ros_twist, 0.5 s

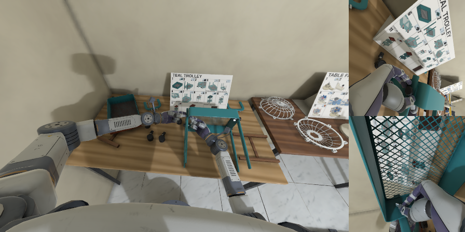R 578 -55 146, 30 84 45, 87 -5 -48, 0, tips 17 39 125, 16 52 126, 7 45 65, -10 42 57, -22 41 52. L 584 -12 162, 0 -100 1, -77 1 63, 26, tips 15 -26 124, 24 -68 125, 6 -67 125, -10 -41 65, -22 -40 59. Base. Head 5 49. Camera 128 6 679, 65 5 -76, 8 -100 0

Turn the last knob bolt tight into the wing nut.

right_twist: {linear: {x: 0.000, y: 0.000, z: 0.000}, angular: {x: 0.00, y: 0.00, z: 0.00}}
right_gripper: {position: 0.000}
right_thumb: {thumb_x: 0.000, thumb_y: 0.000, thumb_z: 0.000}
right_index: {index_x: 0.000, index_y: 0.000, index_z: 0.000}
right_middle: {middle_x: 0.000, middle_y: 0.000, middle_z: 0.000}
right_ring: {ring_x: 0.000, ring_y: 0.000, ring_z: 0.000}
right_little: {little_x: 0.000, little_y: 0.000, little_z: 0.000}
left_twist: {linear: {x: 0.000, y: 0.002, z: -0.001}, angular: {x: 0.01, y: 1.77, z: 0.01}}
left_gripper: {position: 0.027}
left_thumb: {thumb_x: 0.000, thumb_y: 0.000, thumb_z: 0.000}
left_index: {index_x: 0.000, index_y: 0.000, index_z: 0.000}
left_middle: {middle_x: 0.000, middle_y: 0.000, middle_z: 0.000}
left_ring: {ring_x: 0.000, ring_y: 0.000, ring_z: 0.000}
left_little: {little_x: 0.000, little_y: 0.002, little_z: 0.002}
cmd_vel: {linear: {x: 0.000, y: 0.000}, angular: {z: 0.000}}
head: {pan: 0.00, tilt: 0.00}
